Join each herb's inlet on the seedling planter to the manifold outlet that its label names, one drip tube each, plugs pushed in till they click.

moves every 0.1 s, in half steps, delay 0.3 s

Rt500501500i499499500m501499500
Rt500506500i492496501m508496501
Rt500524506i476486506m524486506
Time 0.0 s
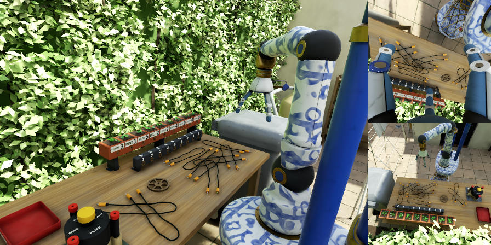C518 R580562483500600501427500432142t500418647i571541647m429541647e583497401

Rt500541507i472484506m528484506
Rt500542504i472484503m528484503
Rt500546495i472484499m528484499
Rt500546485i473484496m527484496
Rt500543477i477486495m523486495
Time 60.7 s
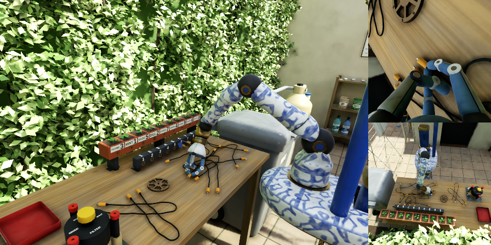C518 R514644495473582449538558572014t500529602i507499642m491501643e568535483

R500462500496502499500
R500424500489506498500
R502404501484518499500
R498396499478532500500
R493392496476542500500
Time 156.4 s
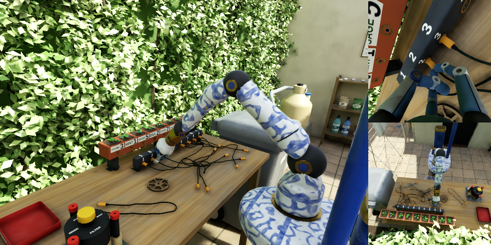C518 R470634513450577539562564454025t500529602i507515644m493515645e547529454

R511504495
R507500497
hold
hold
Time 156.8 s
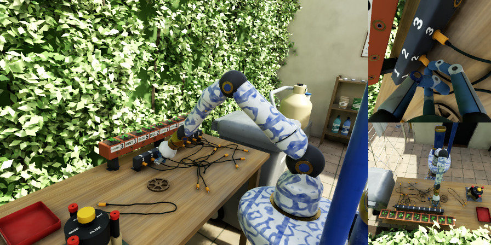C518 R473637512448576540561566455012t500529602i507500642m493500643e544528448

Ri495501496m504502497
Ri515509503m485509503
Ri514509502m486509502
Ri516509503m484509503
Ri505504502m495504502
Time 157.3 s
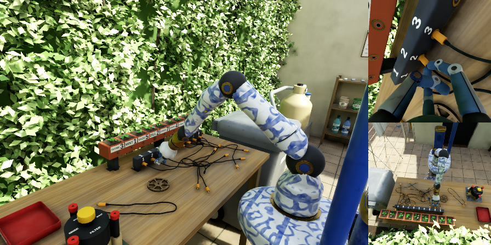C518 R473637512447575540560566455013t500529602i507499642m493499642e543529448

Ri497501502m503501502
Ri493499502m507499502
Ri493499501m507499501
hold
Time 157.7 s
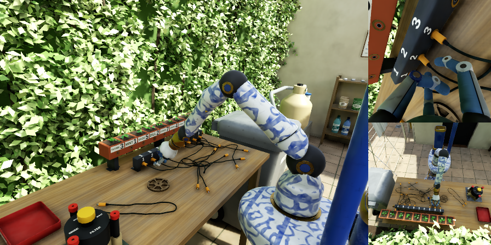C518 R473637511448575540560566455034t500529602i522508645m479508645e543528447

hold
R516468484500498500500
R530436467498496499500
R523426441498488499500
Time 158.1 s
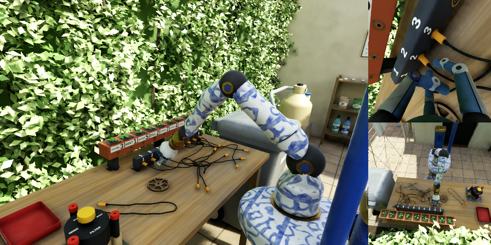C518 R473637511448575540560566455025t500529602i515508646m485508647e543528447

R506432422498480499500
R480452407499474497500
R461472399499470497500
R447488399498468496500
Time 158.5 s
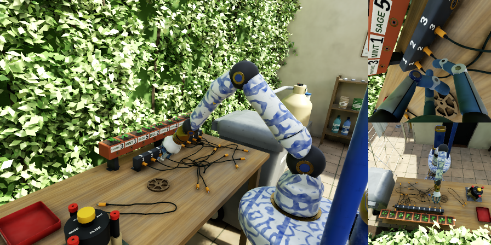C518 R478626504446575537562566457024t500529602i514508646m486507647e552518444

R443496402497466498500
R442500401497464498500
R442502401498464496500
R440502402498466499500e485526533
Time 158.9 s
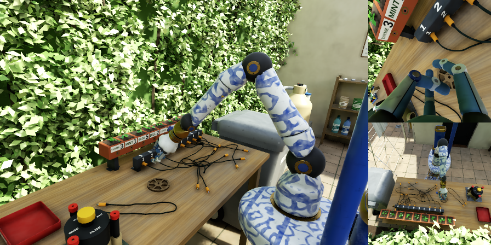C518 R470619482441577525572564472024t500529602i514508646m486507647e559513442

R440508402498466499500e473532525
R442514401498468499500e464538522
R444520407498472499500e456542516
R448534419498476499500e450546507
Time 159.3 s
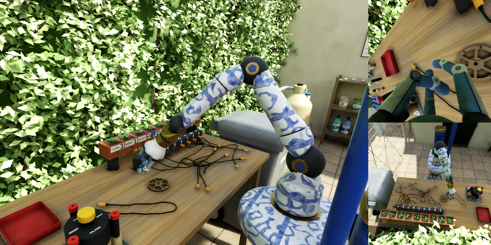C518 R457619460439579508578562491024t500529602i514508646m486507647e558517449

R456550437498482499500
R470556466500490500500
R485552487
R495532497499498502500
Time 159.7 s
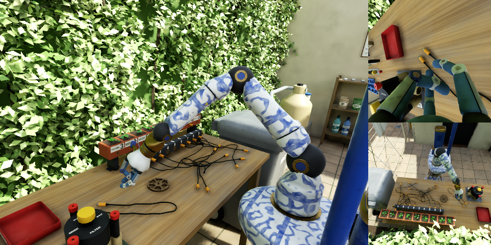C518 R445624439440580495579560507024t500529602i514508646m486507647e548526452

hold
hold
hold
hold
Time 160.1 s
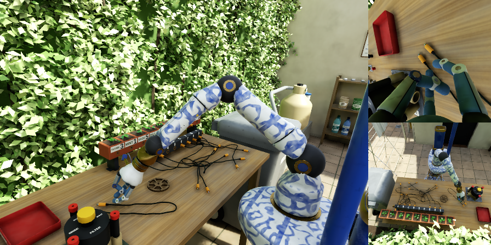C518 R441635434440580491579560511024t500529602i514508646m486507647e540533450

hold
R492510487504502501500
R481520475509506501500
R475524469512510501500
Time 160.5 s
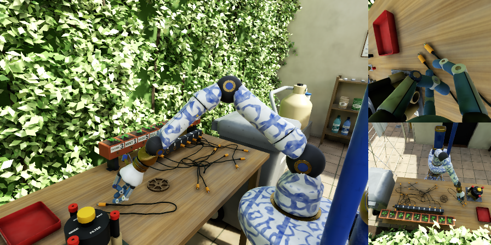C518 R441635434440580491579560511024t500529602i514508646m486507647e540533450

R476524472513510502500
R477522477511506502500
R478520483506504502500
R486522493
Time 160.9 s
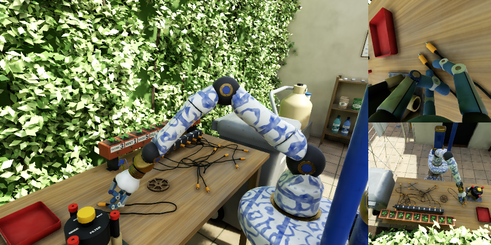C518 R437639429440580497579560512024t500529602i514508646m486507647e534533436

R491518496
R496512499m499502501
Ri499502501m497506502
R499508502i499504502m495510504
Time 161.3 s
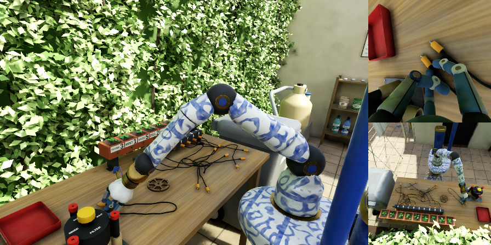C518 R433643426439579503579561512023t500529602i514508646m487506646e529536422

Ri500506503m492513505
Ri501509503m491517506
R500508500501500498500i502510503m489520506
R500508500i504511503m488522506
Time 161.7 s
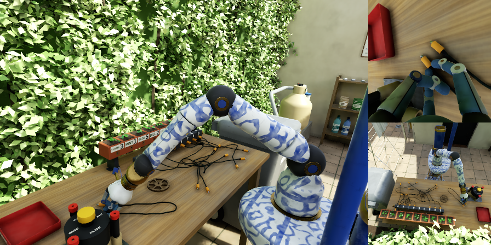C518 R433644426438579503578561512020t500529602i513506646m489504645e529537421

hold
hold
hold
Ri493493498m508494497
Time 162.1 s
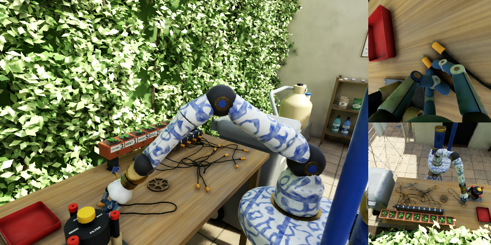C518 R432643426438579504578561512022t500529602i512509647m488507646e529537421

R504512501i482487487m518488487
hold
Ri486495490m513495490
Ri487500493m513498493
Rm513499493
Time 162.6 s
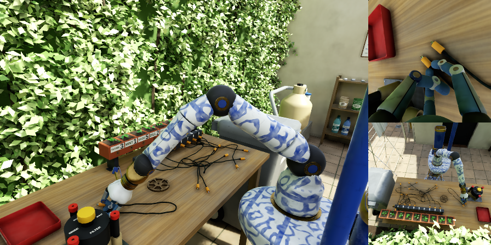C518 R433644426439579504579561512017t500529602i510504646m491504645e529537421

Rm513497492
hold
hold
R500464500501502503500
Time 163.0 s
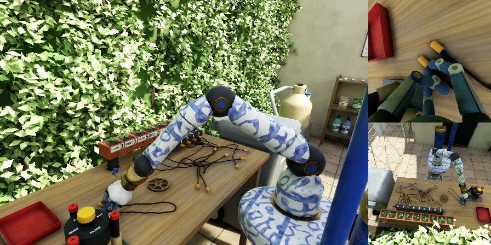C518 R432645426439579504579560512015t500529602i509500643m492499642e529538421

R502424501
R509402501502504504500
R512394503501506506500
R516390498501508506500
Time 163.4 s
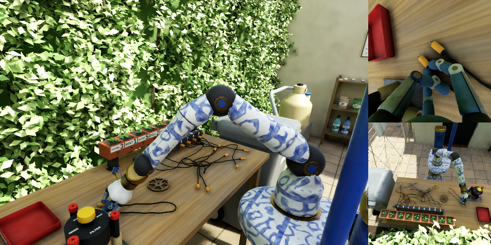C518 R432641426438578504578561512015t500529602i509501643m492498642e530535421

R517390504501508506500
R518392502502508508500e558448496
R518390502502508508500e560452490
R516390501501506510500
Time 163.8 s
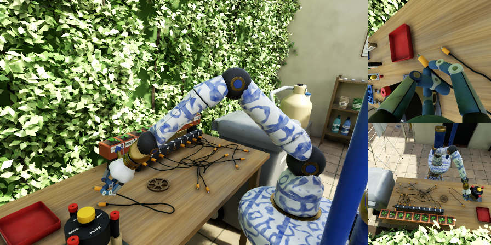C518 R435618426435576508576564509015t500529602i509501643m492498642e541522425

R512390501501504513500
R508390496500504514500
R506390492500504514500
R501390491501502517500
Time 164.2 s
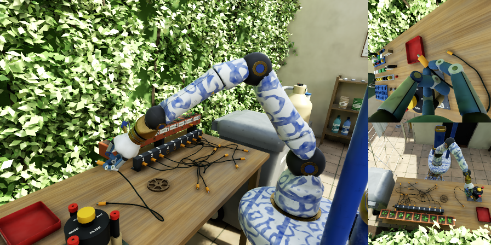C518 R438594427431571512572569505015t500529602i509501643m492498641e554512425

R497390491499502519500
R493390486498500521500
R492392487497498522500
R492392487497498522500
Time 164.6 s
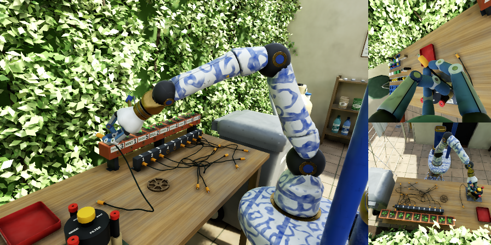C518 R440569425423562514563577504015t500529602i509501643m492498641e565505423

R491392484497498522500
R492392487497498522500
R493392488496496524500
R493390488497496527500
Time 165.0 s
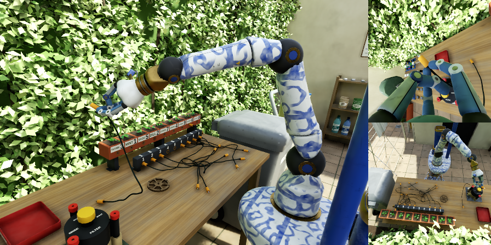C518 R438544422414550512550586502015t500529602i509501643m492498641e572502422

R494390491497496527500
R496392492496496524500
R496392495495496526500
R497390498495496528500
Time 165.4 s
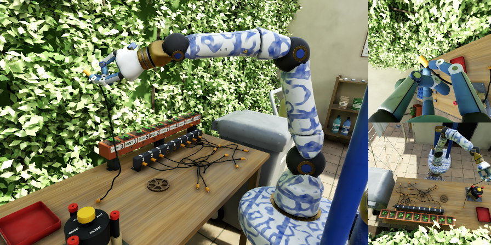C518 R436519419406534509534594501015t500529602i509501643m492498641e576501421

R498390499495496528500
R500392500495496528500
R502392501494496530500
R507392504495496528500
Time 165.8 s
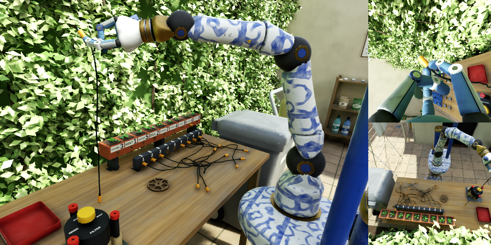C518 R435494418401516505515599498015t500529602i509501643m492498641e576501421

R518394509499498526500
R539404521503504521500
R559418530504512515500
R578442535507518507500
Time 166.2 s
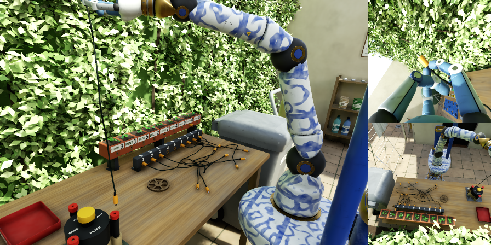C518 R436470418400495502495600494015t500529602i509501643m492498641e574502422

R584468540510522499500
R578486538509522494500
R565496532507520493500
R535500519503512495500
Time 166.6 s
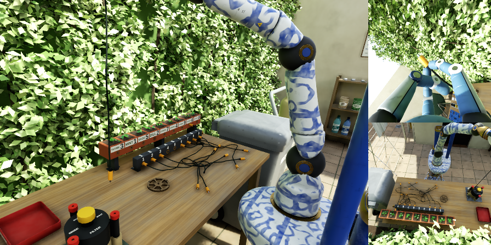C518 R448452424402484509484599499015t500529602i509501643m492498641e582500420

R512500508
hold
hold
hold
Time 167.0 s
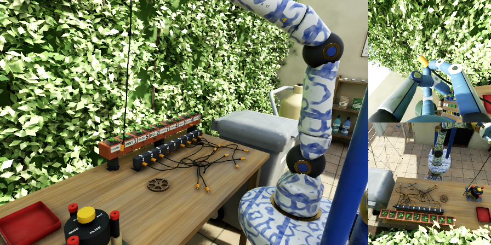C518 R462450431403486521487599506015t500529602i509501643m492498641e593498414

R532498514503512495500
R564500531506522492500
R586510536505526489500
R589528543503528485500
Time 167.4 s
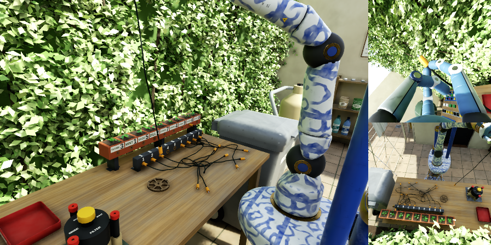C518 R462450431403487522488599506015t500529602i509501643m492498641e594498414

R580552539502528479500e562506469
R565572532498526477500e553508478
R545590523498520474500
R528602512496516471500
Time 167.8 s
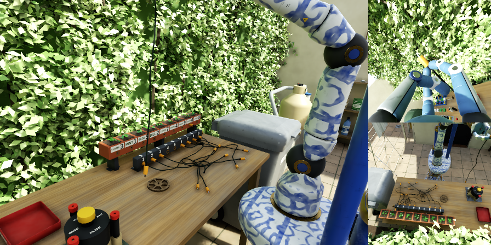C518 R478453440408493538497599511015t500529602i509501643m492498641e606498406

R517608507495514472500
R509610504495510472500
R508608503496508471500
R508608506495508472500
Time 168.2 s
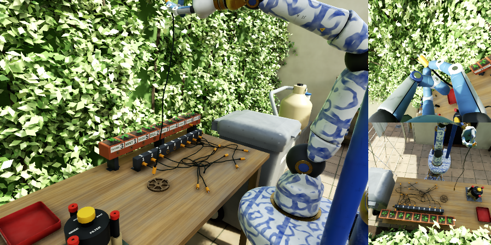C518 R490473445415510552517598509015t500529602i509501643m492498641e616500402

R508608513495508472500
R508606520495508472500e490498501
R510604528493508474500e484496502
R510600536492508476500e480494508
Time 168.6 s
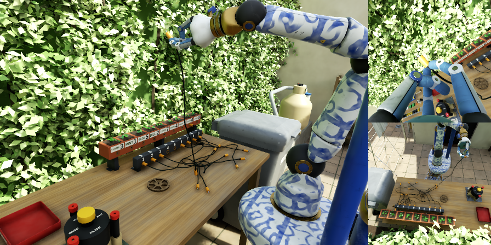C518 R492498446423528557537593504015t500529602i509501643m492498641e619501400

R509596547492508476500e474494517
R509594554491510477500e469492520
R510590560490510479500e466492523
R511586565491510482500
